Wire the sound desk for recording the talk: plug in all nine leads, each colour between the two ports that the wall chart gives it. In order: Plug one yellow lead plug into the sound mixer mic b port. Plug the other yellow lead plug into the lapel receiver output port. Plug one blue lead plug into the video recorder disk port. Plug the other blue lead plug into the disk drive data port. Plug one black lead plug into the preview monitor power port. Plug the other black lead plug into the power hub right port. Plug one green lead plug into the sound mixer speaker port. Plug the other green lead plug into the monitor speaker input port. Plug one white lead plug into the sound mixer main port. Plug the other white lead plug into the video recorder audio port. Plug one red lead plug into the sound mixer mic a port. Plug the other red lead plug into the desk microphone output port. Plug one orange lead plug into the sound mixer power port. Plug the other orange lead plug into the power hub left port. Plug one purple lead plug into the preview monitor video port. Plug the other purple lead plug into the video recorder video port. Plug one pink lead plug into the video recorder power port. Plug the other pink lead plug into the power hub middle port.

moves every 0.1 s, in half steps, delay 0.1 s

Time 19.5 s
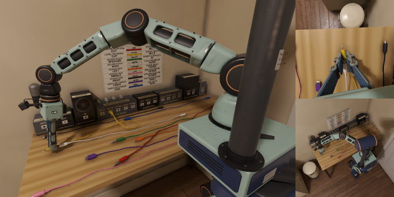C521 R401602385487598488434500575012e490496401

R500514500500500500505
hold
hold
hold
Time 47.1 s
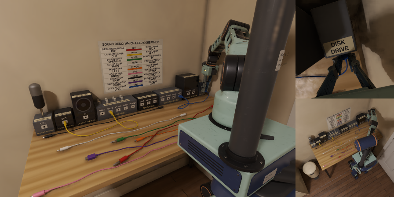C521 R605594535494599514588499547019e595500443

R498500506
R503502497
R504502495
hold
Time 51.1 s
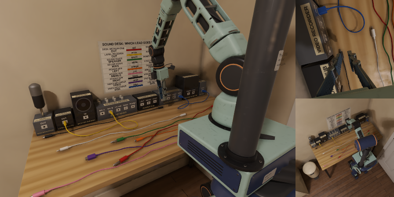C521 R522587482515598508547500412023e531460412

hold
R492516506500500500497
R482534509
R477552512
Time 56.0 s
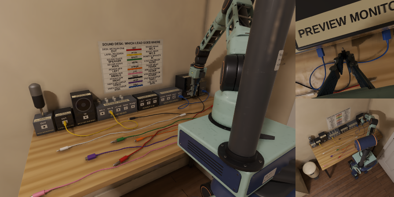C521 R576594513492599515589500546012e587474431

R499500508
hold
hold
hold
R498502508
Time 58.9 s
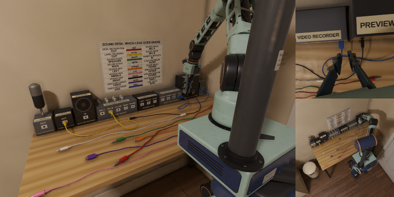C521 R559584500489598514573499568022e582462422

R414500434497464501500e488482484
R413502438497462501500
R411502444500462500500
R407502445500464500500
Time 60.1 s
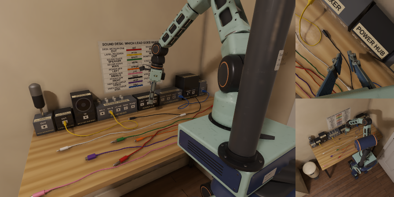C521 R498586464483599500498499600022e562460422

R408504451499464502500
R414502455499466502500
R428502462500474500500
R449502471500480500500
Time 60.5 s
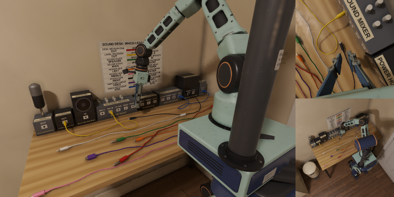C521 R479587454484599496473500596022e552464425

R469500484499488502500
R485500493499494502500
hold
R498500499
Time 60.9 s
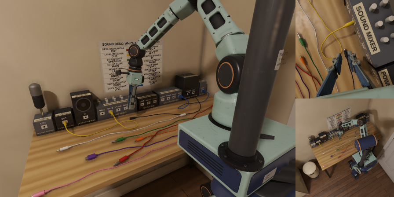C521 R475587452484599495467500594022e550465426

hold
hold
R508516502500500500497
R515534505
R517550507
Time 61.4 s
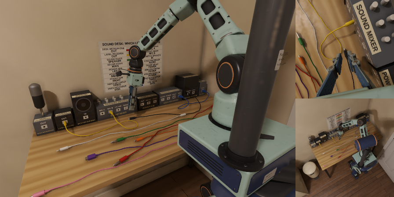C521 R476590452484598495467500594019e550467427

R517558507
R510554503
R504540501
R500528500500502500500
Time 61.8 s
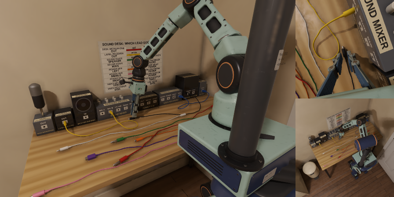C521 R479602453484598494467500594019e548472432

R499520502
hold
hold
R500504500500500500491
R500504500500500500491
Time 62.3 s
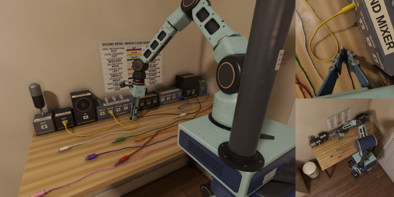C521 R479604453483598494468500595019e547473432

R500502500500500500491
R500502500500500500493
R500502500500500500494
R500502500500500500494
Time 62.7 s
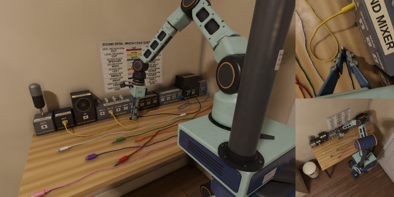C521 R479604453483598494468500595012e547473432

R500502500500500500494
hold
hold
R505482504501506498500
R510458508500512500500
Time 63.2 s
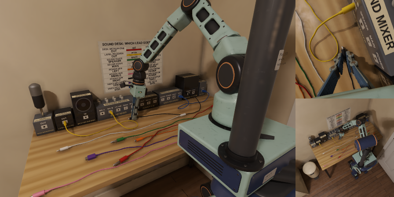C521 R479603453484598495470500595012e548472432

R517436512500520500500
R524426516498528499500
R526434517498532499500
R530452518498536499500
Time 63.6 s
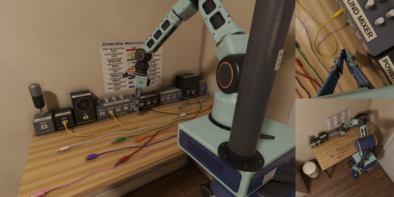C521 R484588457483598498489500599012e553462424

R532468519500536500500
R534478519500536500500
R532484519500536500500
R534490519499536497500
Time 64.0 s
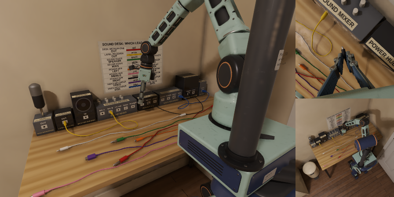C521 R491582461482598503517500599012e556457418

R534494519499536497500
R534496519500536500500
R534498517500536500500
R536500520501536498500
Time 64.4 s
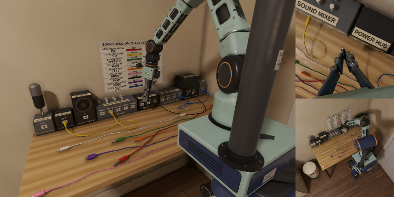C521 R498581465484598507543500590012e556454415

R536506520501534498500
R536508520500534500500
R537510521500536500500
R539512521500536500500
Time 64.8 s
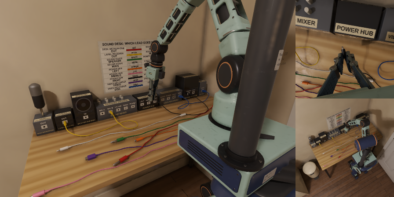C521 R506583469487599511566500575012e556453413

R537516521501536498500
R535520522501534498500
R526526523501530498500
R518530523500526500500
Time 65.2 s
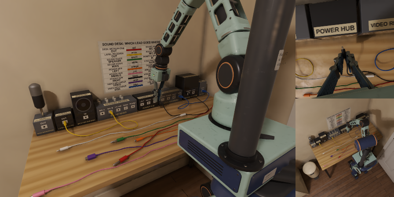C521 R514588474491599514583500556012e554454415

R507536525502520501500
R498534527502514501500
R496524520
R496510513e502512513
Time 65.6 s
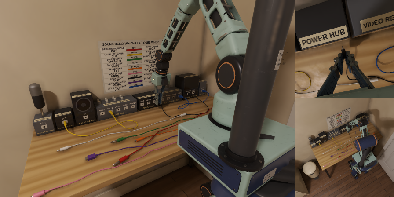C521 R514594479492599515589500546012e550459420

hold
hold
R500498500
hold
hold
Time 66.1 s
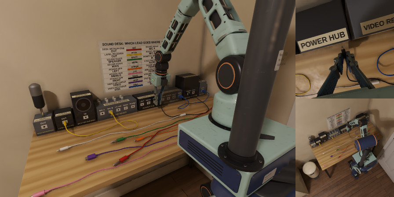C521 R514594480492598516589500546012e551460420

hold
R501502511
R500504519500502500500
R498504518
R495500515
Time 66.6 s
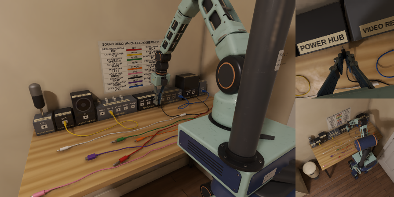C521 R514595483492599515589500546012e551461422

R491498516
R489498520
R489498522
R486498525
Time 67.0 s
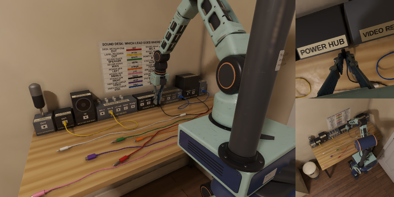C521 R513595484493599514589500546012e551463424

hold
hold
R496500505
R501502496
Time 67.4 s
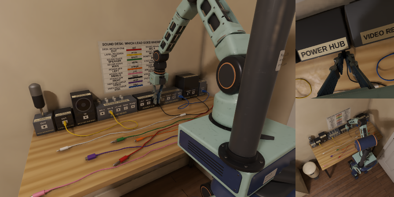C521 R513595485493599514589500546012e550463424

R502502494
hold
hold
R501502498498500499510
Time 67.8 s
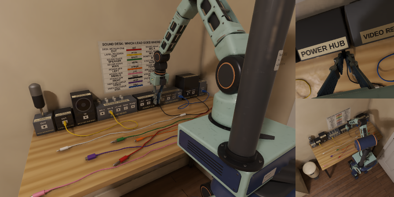C521 R513595485492598516589500546012e550462423

R501498498
R504482493
R510462489500500500505
R530452486500508500500
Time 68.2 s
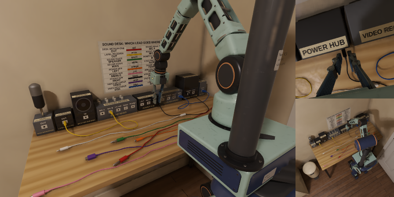C521 R514591484492598516589500545025e552459421

R552454488500518500500
R570472491500528500500
R583490495498534499500
R587502497498534499500
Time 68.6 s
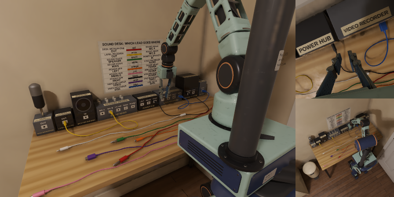C521 R528584481495598517596500527025e557453413

R587502497500534500500
R588502495500536500500
R588500493498536499500
R588502493498536499500
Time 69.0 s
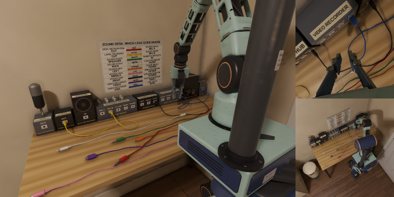C521 R548585480499599517600501501025e562451411

R589504491501536498500
R591504492501534498500
R589502491500534500500
R591502492500536500500
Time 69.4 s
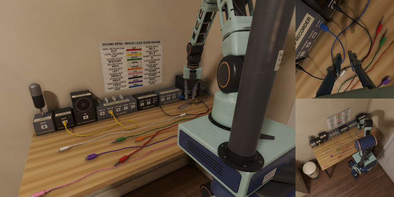C521 R568585478504598517597501474025e566450409

R590504489499536497500
R588506488499534497500
R590504489500534500500
R587502490500534500500
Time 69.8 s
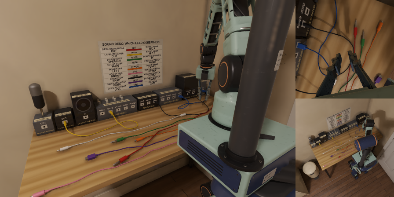C521 R587586476508599515586501449025e571450409

R583502491501532498500
R565504494501526498500
R546502494500518500500
R528502497498510499500
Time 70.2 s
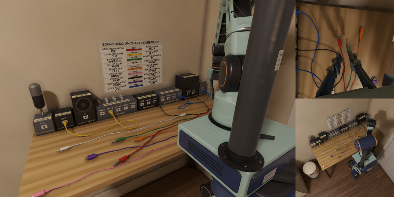C521 R602587474511599513575501433025e575452411

R515500499499506497500
hold
hold
R500500500
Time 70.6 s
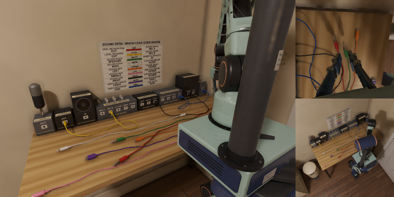C521 R604587474512598512573500431025e575452411

hold
R498504499
R497518495500502500500
R496534492502504501500
R494550492502504501500
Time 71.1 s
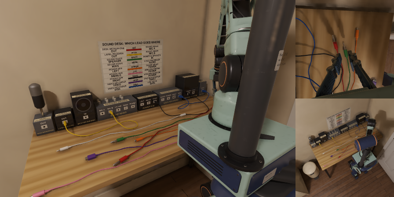C521 R603591473512598513572500430025e575453413

R493560489500504500500
R496552494
R499538497
R500528500
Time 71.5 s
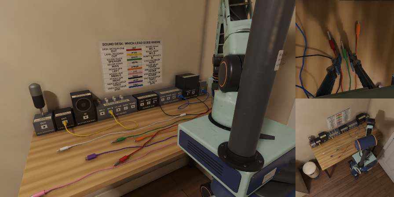C521 R602602472513598512571500429025e575459420

R500520500
R500510500
R500510500500500500490
R500508500499500502490
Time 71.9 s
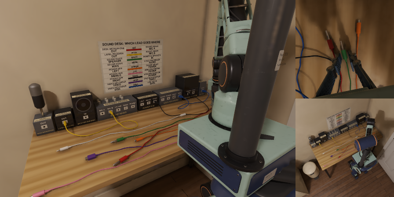C521 R602603471513598512571500429024e575460421

R500508500499500502490
R499508502500500500491
R499508504501500498492
R499508504502500501493
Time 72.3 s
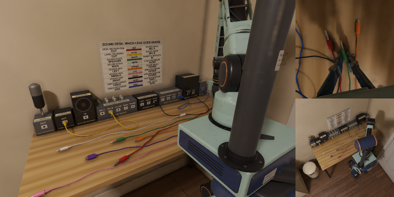C521 R603604471513599512570499429014e575460421

R499508504502500501493
hold
hold
hold
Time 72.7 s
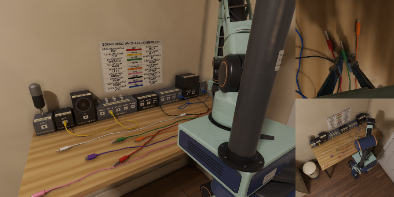C521 R603604471512598512570500429013e576460421

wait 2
R489486503500496500500
R478462503500490500500
R466432500500486500500e489458448
R456414498500484500500
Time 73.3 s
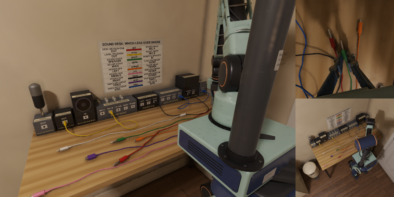C521 R599598472512598513574500432013e574455415

R446410497500480500500
R431420492499476502500
R416444486497476501500
R401464481498474499500
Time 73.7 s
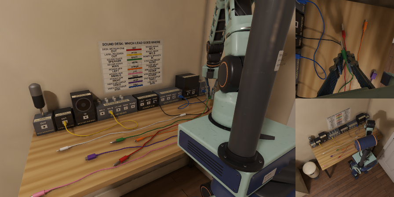C521 R586580470509598515583501445013e568445400

R394480476500472500500
R393488474499474502500
R395490474499474502500
R393490474499474502500
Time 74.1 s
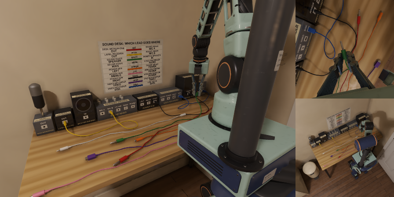C521 R563575465507598517593500463013e562442393

R393492474499474502500
R393496474498474499500
R393498474498474499500
R395502474499474502500
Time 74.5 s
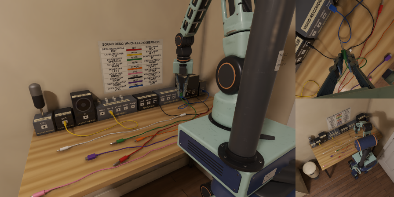C521 R539574460504598517598499482013e556442390

R393506474499474502500
R393508474499476502500
R393510474499476502500
R395514474499476502500
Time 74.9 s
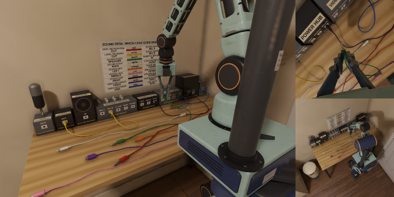C521 R516575454500599517600499501013e549443392

R395518474501478503500
R395522474501478503500e458520524
R395524474499478502500
R395524474499478502500
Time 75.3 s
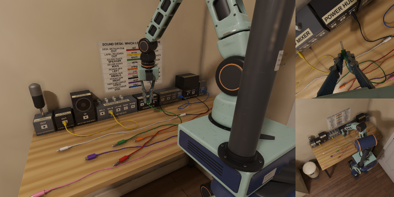C521 R493579449497598517598500518013e539448397

R397522473499476502500
R399524476502476501500
R412532486502478501500
R430540496499480502500
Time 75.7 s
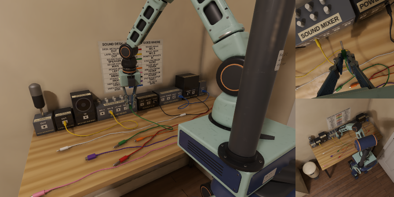C521 R470585443495598517594499535013e526455401

R458544512499482504500
R484542524501486503500
R495526522
R498510514
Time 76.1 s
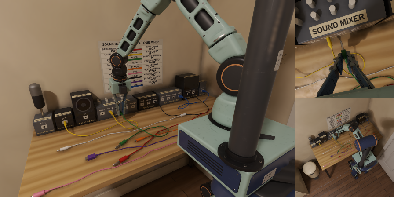C521 R462594446492599515589500546013e521462407

R499502508
R501500504
hold
hold
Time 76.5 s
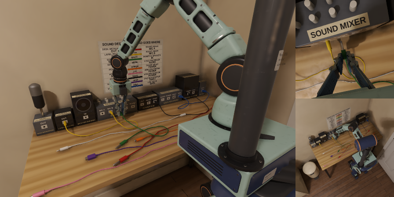C521 R462595448492598516589500546013e521463408

hold
hold
hold
R501502509500498500500
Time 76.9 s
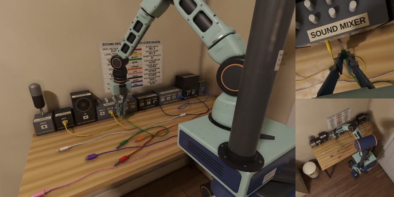C521 R462595448492598516589500546013e521463408

R500504519500496500500
R496502520
R492500518
R490500518
